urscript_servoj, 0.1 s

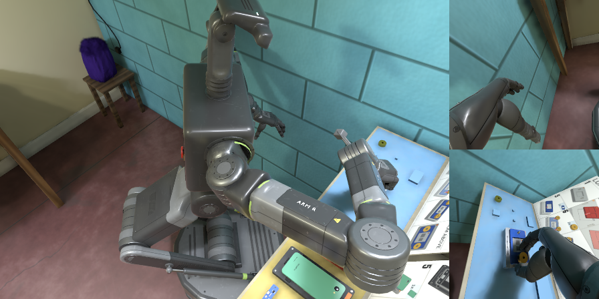R joints 115 48 -115 128 54 -62 79, 460 -139 846, 0 0 -100, 98 22 0, 36, tips 15 21 124, 23 72 126, 6 72 125, -10 40 66, -21 39 59. L joints 45 84 -110 131 -27 -51 110, 238 325 611, 0 0 -100, -100 0 0, 96, tips 15 12 123, 21 -106 124, 4 -106 125, -13 -107 122, -28 -104 102. Torso joints 194. Base. Camera 51 -672 1688, -1 66 -75, 99 -8 -9
servoj([2.0142, 0.8409, -2.0080, 2.2320, 0.9341, -1.0769, 1.3833]) # right
rq_move(158) # right
set_thumb([0.015, 0.021, 0.124]) # right
set_index([0.023, 0.072, 0.126]) # right
set_middle([0.006, 0.072, 0.125]) # right
set_ring([-0.010, 0.040, 0.066]) # right
set_little([-0.021, 0.039, 0.059]) # right
servoj([0.7846, 1.4660, -1.9223, 2.2937, -0.4659, -0.8899, 1.9173]) # left
rq_move(0) # left
set_thumb([0.015, 0.012, 0.123]) # left
set_index([0.021, -0.106, 0.124]) # left
set_middle([0.004, -0.106, 0.125]) # left
set_ring([-0.013, -0.107, 0.122]) # left
set_little([-0.028, -0.104, 0.102]) # left
set_torso([0.194])
set_base([0.000, 0.000, 0.0000])

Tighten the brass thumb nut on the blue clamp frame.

servoj([2.0210, 0.8698, -2.0166, 2.2234, 0.9583, -1.0069, 1.2697]) # right
rq_move(159) # right
set_index([0.023, 0.072, 0.125]) # right
set_middle([0.006, 0.073, 0.125]) # right
